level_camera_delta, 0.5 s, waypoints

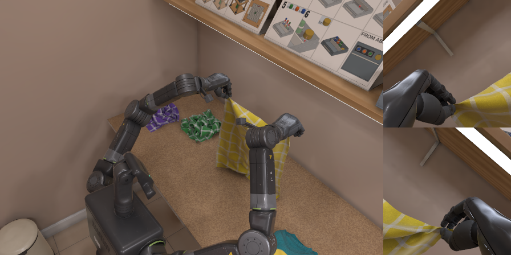R 321 743 803, 39 85 36, 61 -53 58, 0, tips 17 44 122, 22 59 125, 4 58 125, -12 54 122, -28 56 109. L 135 744 1041, 45 85 29, -71 53 -47, 0, tips 15 -36 124, 22 -48 125, 4 -46 125, -13 -47 122, -27 -49 109. Base. Camera 1239, -1 66 75, 100 2 0

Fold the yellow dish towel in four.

R454553463495500506500t500510496i499491497m500497498r500501500l500500500 L454553464496501507500t501481493i498509496m501505498r500500500 B500500500
